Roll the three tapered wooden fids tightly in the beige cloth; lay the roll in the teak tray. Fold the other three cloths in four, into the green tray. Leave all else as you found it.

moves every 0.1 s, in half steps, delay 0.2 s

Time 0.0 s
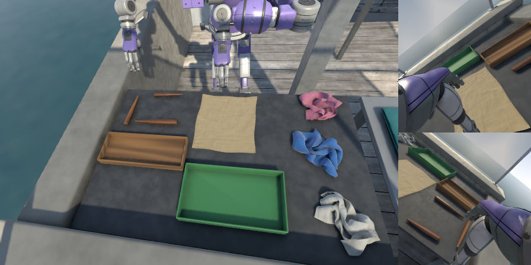C558 R409660454500600500494500400096t515488623i521606624m504606625r487607622e423567536 L503661422500600500506500600096t515512623i521394624m504394625r487393622e580616442

hold
R500500498498500500500
R497498492494502498500
R489494483486504495500
R480490473476506494500e474532522
R473488462466508494500e466544526
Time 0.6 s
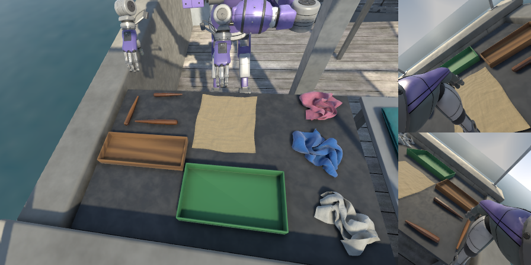C558 R409660454501600498493498400096t515488623i521606624m504606625r487607622e423568536 L503661422500600500506500600096t515512623i521394624m504394625r487393622e580616442

R463486453460512493500
R454488449458518493500
R448494444458522493500
R444504442460528493500e449602510
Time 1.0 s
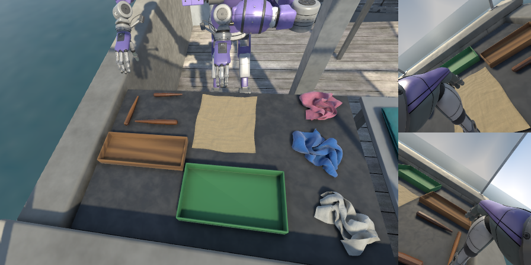C558 R402657443505596472485473405096t515488623i521606624m504606625r487607622e415578542 L503661422500600500506500600096t515512623i521394624m504394625r487393622e580616442

R448520440468530494500e450614496
R458540437482530495500e458612477
R477554430494528496500e465608455
R503566426506522494500e473606432
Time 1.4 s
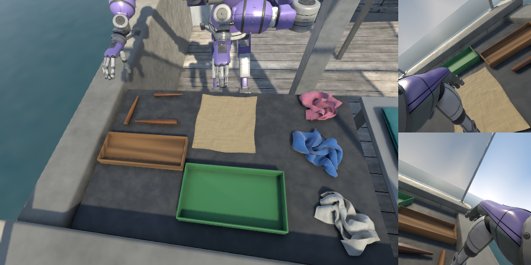C558 R391658432502586449467452419096t515488623i521606624m504606625r487607622e405599544 L503661422500600500506500600096t515512623i521394624m504394625r487393622e580616442

R534568422519512493500e480592416
R562564422528500496500
R587556426534490498500
R601542435536480501500e509534398
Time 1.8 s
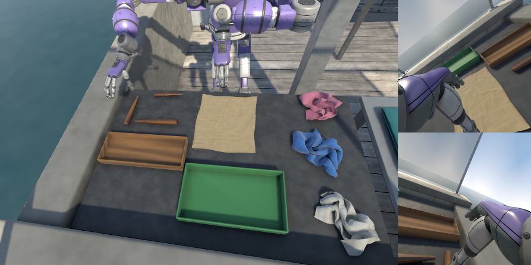C558 R393673414499589454453459422096t515488623i521606624m504606625r487607622e399621531 L503661422500600500506500600096t515512623i521394624m504394625r487393622e580616442

R610524444538472503500e517514401
R612506454536468507500e523496399
R607498465531466508500e524490417
R582494480526470508500e523490435
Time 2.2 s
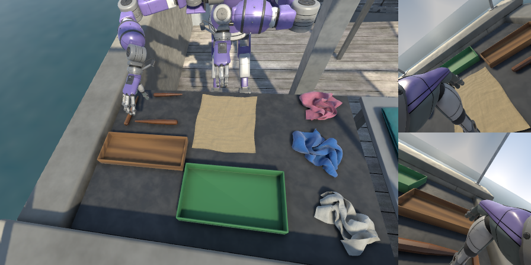C558 R414680402503598479466482408096t515488623i521606624m504606625r487607622e400629510 L503661422500600500506500600096t515512623i521394624m504394625r487393622e580616442

R565490489520474505500e519490451
R547490493514480503500e514490467
R526494498508488503500
R510496499
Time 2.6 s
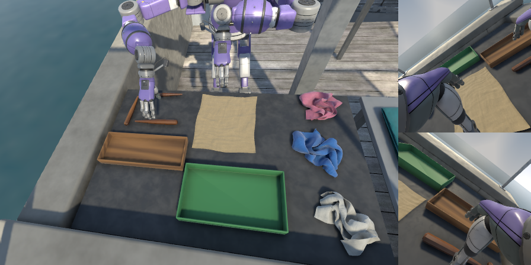C558 R431679398501600497487497401096t515488623i521606624m504606625r487607622e405627494 L503661422500600500506500600096t515512623i521394624m504394625r487393622e580616442

hold
hold
hold
R500506500t500502500i500499500m500499500r500499500 L514502499m500501500r500501500
R500512500t500508502i500495501m500497500r500496500 L528502498m500501500r500502500
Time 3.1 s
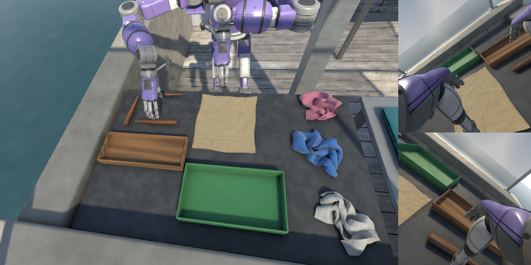C558 R433679398500600500491500400096t515488623i521606624m504606625r487607622e406626492 L503661422500600500506500600096t515512623i521394624m504394625r487393622e580616442

R500518500t500503501i500497501m500496500 L542504499500502500500t500495501i500503501m500502500
R502520500t500503501i500496501m500498500r500498500 L548504499t500498501i500502501m500502500r500502500
R502522500t500502500r500497500 L552504498500502500500t500493502i500505502m500504500
R500524500t500509501i500494501m500499500r500495500 L552504496500502500500t500500501i500501500m500502500r500502500
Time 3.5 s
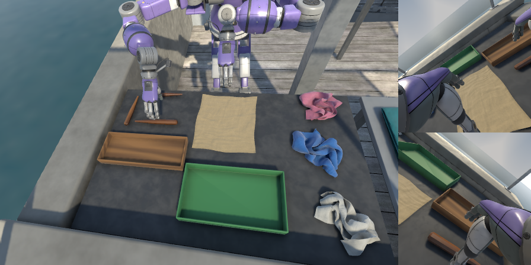C558 R433681398500600500490500400095t515493624i521602625m504604625r488603622e406627492 L508661422500600500507500600096t515511623i521395624m504395625r488395622e586617443

R500524500t500501500i500499500m500498500r500498500 L552504496500502500500i500501500r500501500e555498518
R500522500t500503500i500497500m500495500r500495500 L554504498t500501500i500500499m500501500r500502500
R500522500t500501499i500498499m500495500r500496500 L552504498500502500500i500501500
R500526500i500497499m500495500r500495500 L554508498t500499500m500502500r500502500
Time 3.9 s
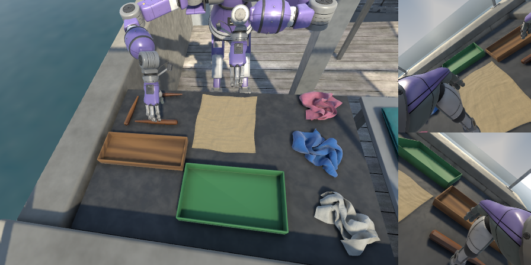C558 R433686398500600500490500400087t515498625i521597626m504602625r488599622e407628492 L520662421500600500508500600095t515508624i521398625m504398625r488397622e598618446

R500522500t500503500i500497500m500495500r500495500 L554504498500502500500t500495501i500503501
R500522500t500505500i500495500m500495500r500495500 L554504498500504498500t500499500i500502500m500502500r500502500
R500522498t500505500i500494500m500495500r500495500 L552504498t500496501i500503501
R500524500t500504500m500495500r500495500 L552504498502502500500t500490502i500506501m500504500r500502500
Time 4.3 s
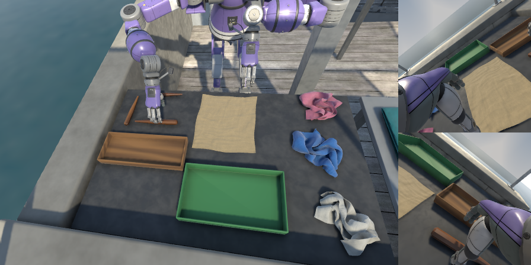C558 R433691398500600500490500400081t515499624i521594625m504596625r488594622e407630491 L531663420500600500510500600092t515506625i521400625m504399625r488399622e610619451

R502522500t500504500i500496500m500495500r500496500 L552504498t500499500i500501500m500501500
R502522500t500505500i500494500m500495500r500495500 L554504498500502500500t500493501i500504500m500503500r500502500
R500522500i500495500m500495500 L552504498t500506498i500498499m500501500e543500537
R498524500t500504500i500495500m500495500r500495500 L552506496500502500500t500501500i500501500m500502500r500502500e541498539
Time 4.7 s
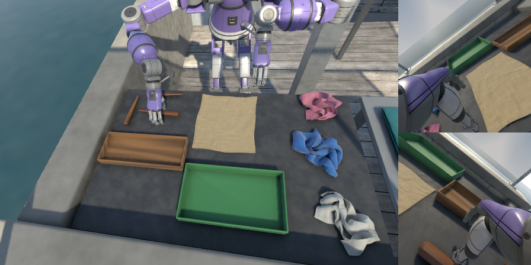C558 R433696398500600500490500400069t515505624i521588625m504590625r488588622e407632491 L543664420500600500512500599081t515499626i521405626m504402625r488401622e621621458

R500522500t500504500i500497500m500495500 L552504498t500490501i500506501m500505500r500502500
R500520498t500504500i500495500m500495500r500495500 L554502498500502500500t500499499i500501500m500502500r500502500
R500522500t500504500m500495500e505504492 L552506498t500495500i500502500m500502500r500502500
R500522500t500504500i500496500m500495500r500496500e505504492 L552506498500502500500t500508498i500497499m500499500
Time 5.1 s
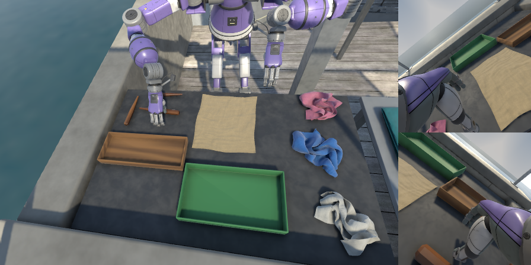C558 R433700398500600500490500400059t515509624i521583625m504585625r488583622e408634490 L553665419500600500513500599083t515502625i521405626m504404625r488403621e630621466

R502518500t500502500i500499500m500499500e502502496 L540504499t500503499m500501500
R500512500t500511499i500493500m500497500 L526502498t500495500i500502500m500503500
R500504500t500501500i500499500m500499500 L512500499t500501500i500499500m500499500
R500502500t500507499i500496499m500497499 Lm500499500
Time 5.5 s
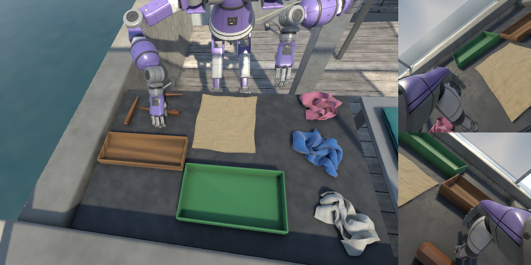C558 R434705398500600500491500400049t515514624i521578625m504578625r488578622e409635489 L564666419500600500514500599079t515500625i521406626m504406625r488405621e637622475

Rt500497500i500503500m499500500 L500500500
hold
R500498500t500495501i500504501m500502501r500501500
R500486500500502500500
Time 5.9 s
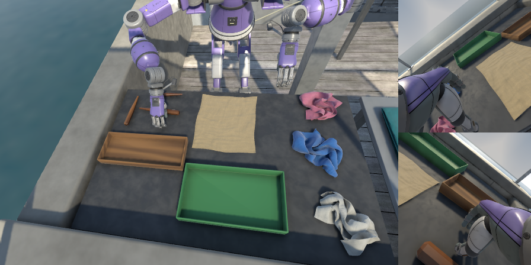C558 R434706398500600500490500400040t515520624i521574625m504577625r488578622e409635489 L566666418500600500514500599080t515500625i521406626m504406625r488405621e638623476

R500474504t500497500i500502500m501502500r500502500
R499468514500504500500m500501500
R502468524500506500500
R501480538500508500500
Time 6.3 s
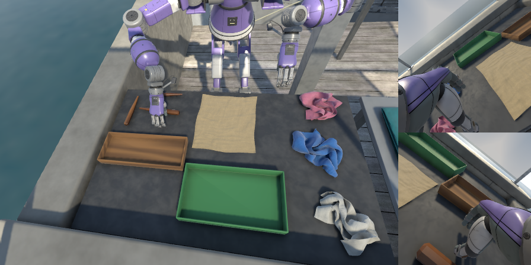C558 R434703398500600500489500401048t515515625i521578626m504579626r488579622e408634490 L566666418500600500514500599080t515501625i521405626m504406625r488405621e638623476

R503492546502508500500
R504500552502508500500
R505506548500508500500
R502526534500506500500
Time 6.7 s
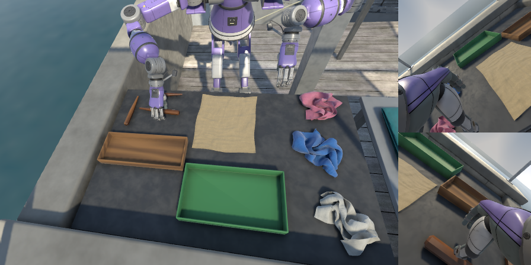C558 R434698405500600500484500401050t515514624i521579625m504579626r488580622e405632496 L566666418500600500514500599080t515501625i521405626m504406625r488405621e638623476

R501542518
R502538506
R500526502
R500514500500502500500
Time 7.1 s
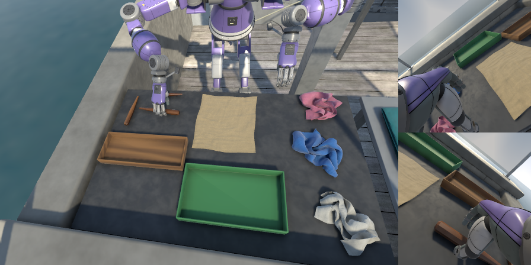C558 R435703413500600500480500402050t515514624i521579625m504579626r488580622e403633500 L566666418500600500514500599080t515501625i521405626m504406625r488405621e638623476

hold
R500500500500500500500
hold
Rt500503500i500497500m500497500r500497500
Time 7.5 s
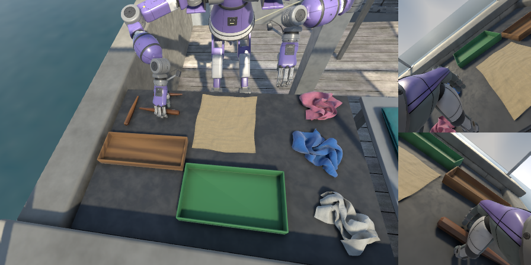C558 R435707413500600500480500402050t515514624i521579625m504579626r488580622e404635500 L566666418500600500514500599080t515501625i521405626m504406625r488405621e638623476

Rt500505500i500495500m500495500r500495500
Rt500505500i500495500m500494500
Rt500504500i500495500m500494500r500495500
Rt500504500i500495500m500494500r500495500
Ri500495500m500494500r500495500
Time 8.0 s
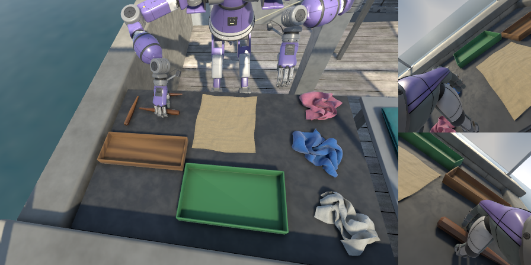C558 R435707413500600500480500402042t515518624i521575625m504575626r488576622e404635500 L566666418500600500514500599080t515501625i521405626m504406625r488405621e638623476

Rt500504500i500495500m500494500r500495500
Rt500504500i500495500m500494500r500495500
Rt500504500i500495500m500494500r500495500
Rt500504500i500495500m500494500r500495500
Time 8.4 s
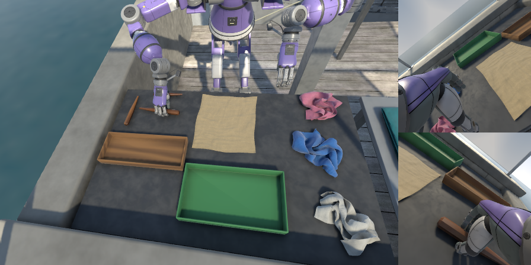C558 R435707413500600500480500402030t515522624i521568625m504566626r488569622e404635500 L566666418500600500514500599080t515501625i521405626m504406625r488405621e638623476

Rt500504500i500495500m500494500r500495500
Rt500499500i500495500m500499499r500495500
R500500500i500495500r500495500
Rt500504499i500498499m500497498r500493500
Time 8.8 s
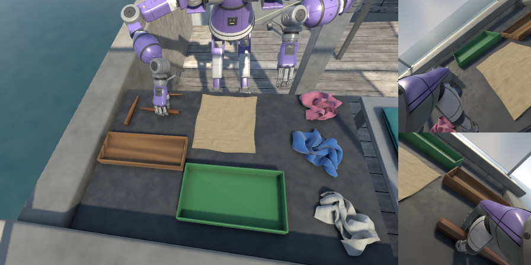C558 R435707413500600500480500402022t515525625i521563626m504562627r488563622e404635500 L566666418500600500514500599080t515501625i521405626m504406625r488405621e638623476

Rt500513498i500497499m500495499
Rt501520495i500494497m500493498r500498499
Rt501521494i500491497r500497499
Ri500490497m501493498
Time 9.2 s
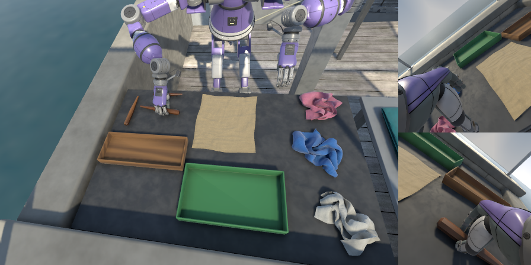C558 R435707413500600500480500402021t516524625i521561625m504560625r488558622e404635500 L566666418500600500514500599080t515501625i521405626m504406625r488405621e638623476

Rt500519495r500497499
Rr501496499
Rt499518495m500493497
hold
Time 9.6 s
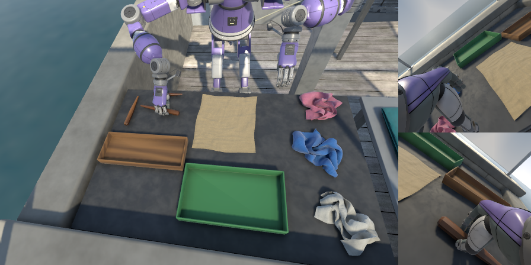C558 R435706413500600500480500402019t517526624i521561626m504560626r487559622e404635500 L566666418500600500514500599080t515501625i521405626m504406625r488405621e638623476

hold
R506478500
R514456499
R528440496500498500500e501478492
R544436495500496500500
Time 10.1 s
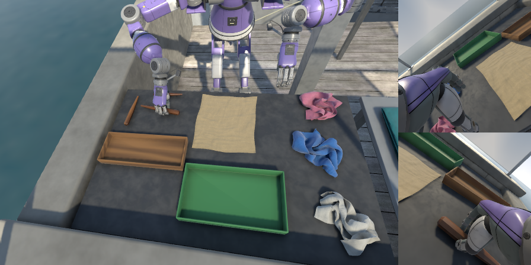C558 R435705413500600500480500402019t517526624i521561626m504560626r488558622e404634500 L566666418500600500514500599080t515501625i521405626m504406625r488405621e638623476

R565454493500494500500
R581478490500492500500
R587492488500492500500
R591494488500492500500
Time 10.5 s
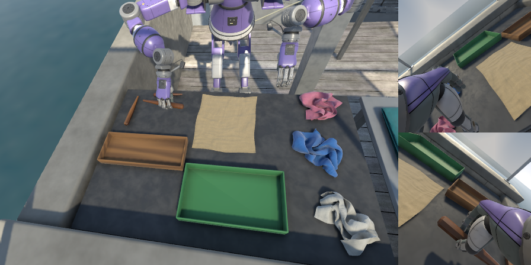C558 R442694412500600500481500402019t517526624i521561626m504559626r488558622e404631497 L566666418500600500514500599080t515501625i521405626m504406625r488405621e638622476

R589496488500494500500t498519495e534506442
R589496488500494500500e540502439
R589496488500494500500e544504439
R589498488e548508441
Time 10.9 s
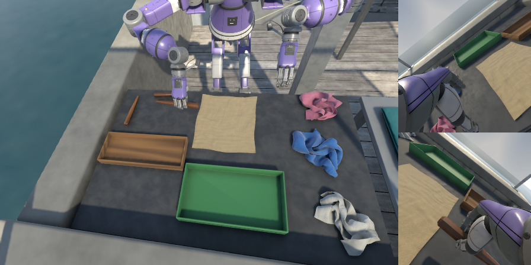C558 R463692409500600500488500401019t517526624i521561626m504560626r488558622e411633485 L566666418500600500514500599080t515501625i521405626m504406625r488405621e638622476

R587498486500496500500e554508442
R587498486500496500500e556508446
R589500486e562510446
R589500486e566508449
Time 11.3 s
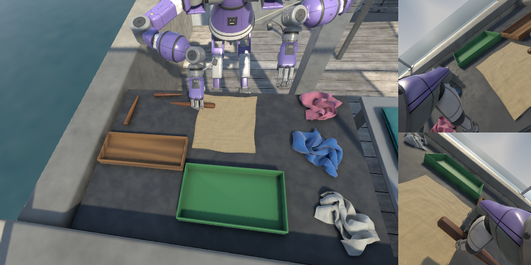C558 R480691407500600500491500400020t516525625i521561625m504559626r488558622e421634472 L566666418500600500514500599080t515501625i521405626m504406625r488405621e638622476

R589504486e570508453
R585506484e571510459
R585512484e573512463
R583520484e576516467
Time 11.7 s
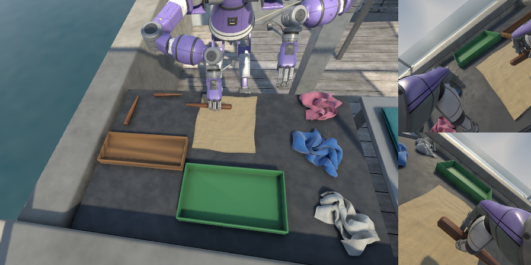C558 R502692403500600500492500400020t516525625i521561625m504559626r488558622e435636461 L566666418500600500514500599080t515501625i521405626m504406625r488405621e638623476

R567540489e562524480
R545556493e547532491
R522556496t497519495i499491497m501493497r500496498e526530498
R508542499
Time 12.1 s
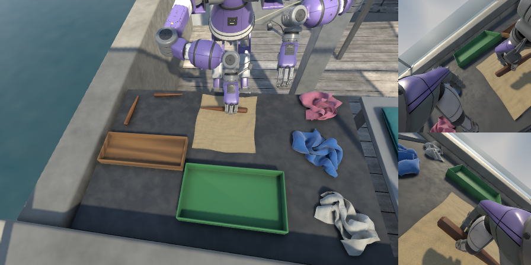C558 R518696400500600500492500400020t516525625i521561625m504559626r488558622e450640454 L566666418500600500514500599080t515501625i521405626m504406625r488405621e638622476

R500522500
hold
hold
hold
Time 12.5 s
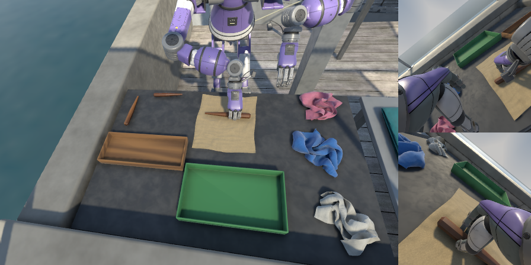C558 R521706399500600500492500400020t516525625i521561625m505559626r487558622e454645454 L566666418500600500514500599080t515501625i521405626m504406625r488405621e638623476

R500502500t498514497i500494498m500494498r500498499
Rt499505499i500498499m500498499r500499500
R500502500t500499500i500501500m500501500r500501500
hold
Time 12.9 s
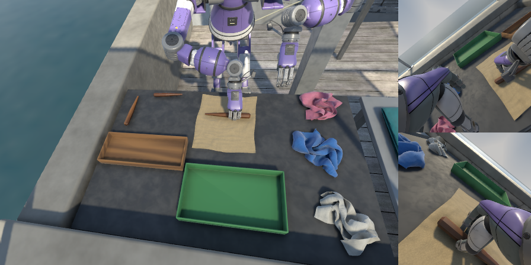C558 R521706399500600500492500400020t516525625i521561625m505560626r487557622e454645454 L566666418500600500514500599080t515501625i521405626m504406625r488405621e638623476

Rm500501500r500501500
hold
Rt500498500i500503500m500502500r500503500
Rt499493500i500511500m500511500r500512500
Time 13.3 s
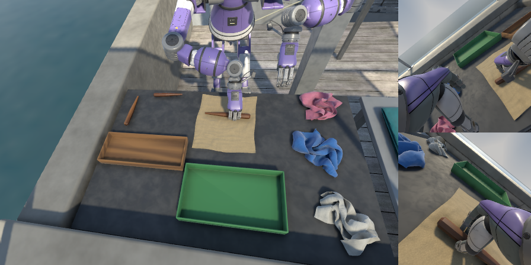C558 R521706399500600500492500400023t516523625i521562625m505561626r487558622e454645454 L566666418500600500514500599080t515501625i521405626m504406625r488405621e638623476

Rt499489499i500514500m500514500
Rt499494500i500510500r500510500
Rt500500499r500508500
hold
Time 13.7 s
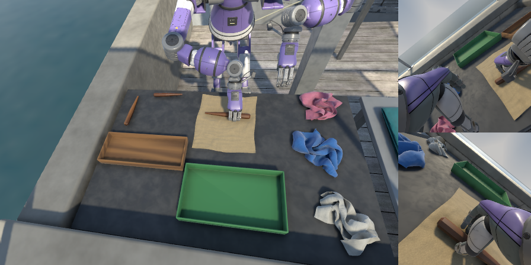C558 R521706399500600500492500400033t515520625i521568626m504567626r487565622e454645454 L566666418500600500514500599080t515501625i521405626m504406625r488405621e638623476

Rt500503500
hold
hold
R498478500t500499500i500501500m500501499r500501500
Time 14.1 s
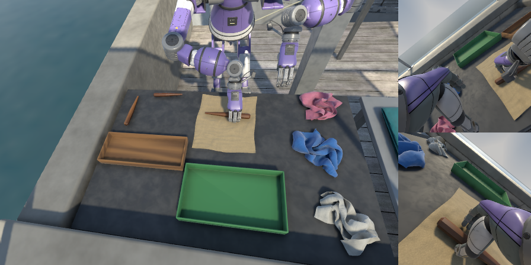C558 R521706399500600500492500400043t515517624i521575626m504575626r487575622e454645454 L566666418500600500514500599080t515501625i521405626m504406625r488405621e638623476

R492452501i500502500m500502500r500502500
R480434503
R464428503500504500500t500499500e466458504
R442438504500514500500e457462509
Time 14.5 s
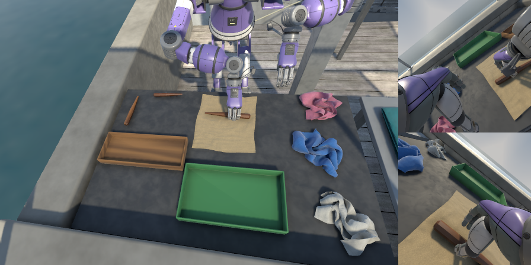C558 R520700399500600500492500400044t515517624i521577626m504576625r487577622e453643453 L566666418500600500514500599080t515501625i521405626m504406625r488405621e638623476

R424454503500524500500e453472515
R416470502502530500500e453484519
R418476502502532500500e459488519
R420482502500534500500e458490521
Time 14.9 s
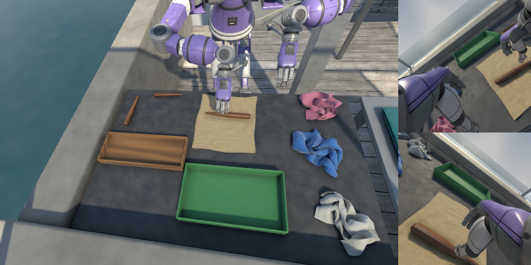C558 R507688400500600499480499402046t515516624i521577626m504577626r487577622e444636456 L566666418500600500514500599080t515501625i521405626m504406625r488405621e638623476

R418486502500534500500e465490520
R420488502500534500500
R420488502500534500500
R422492502502532502500
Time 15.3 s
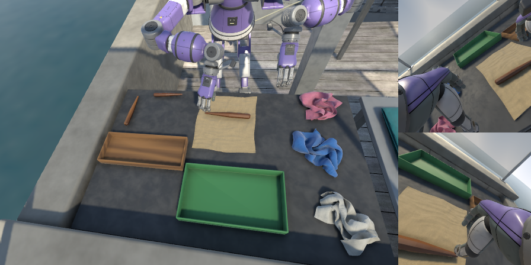C558 R489684401500600500456500410046t515516624i521577626m504577626r487577622e435633460 L566666418500600500514500599080t515501625i521405626m504406625r488405621e638623476

R420494502502534502500
R420494502500534500500e470492522
R416494502500534500500e470490524
R412496504500534500500e470492526
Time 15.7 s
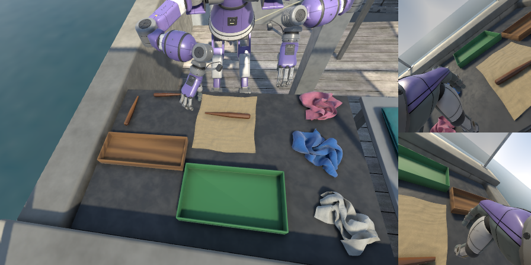C558 R472682402500600500435500424046t515516624i521577626m504577626r487577622e428633465 L566666418500600500514500599080t515501625i521405626m504406625r488405621e638623476

R414500504500532500500
R411500506500530502500
R407500507500530502500
R405504509500530500500
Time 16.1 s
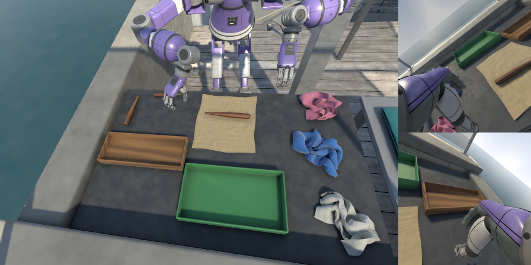C558 R453681403501600500418500442046t515516624i521577626m504577626r487577622e421631471 L566666418500600500514500599080t515501625i521405626m504406625r488405621e638623476

R405506509500528500500e474494530
R409506510500526500500
R411506512500526500500
R411510514500526502500
